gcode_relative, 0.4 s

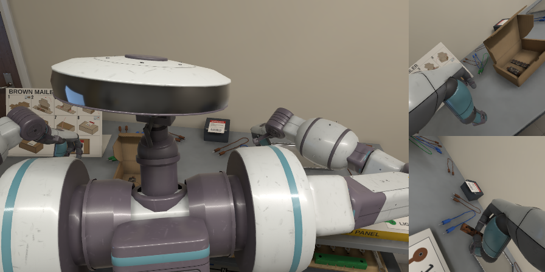R 701 -414 968, 14 -21 -97, 97 22 10, 4, tips 24 37 133, 27 68 136, 9 55 79. L 638 326 1005, 0 0 -100, -92 40 0, 49, tips 21 -10 153, 21 -105 155, 9 -54 93. Base. Camera -353 -10 1711, 84 -13 -53, -13 -99 3

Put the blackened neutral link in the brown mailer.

T1 G91 G1 X-41.9 Y107.5 Z7.4 A-3.4 B0.3 C25.2 S0.0
T2 G91 G1 X0.0 Y0.0 Z0.0 A0.0 B0.0 C0.0 S48.9
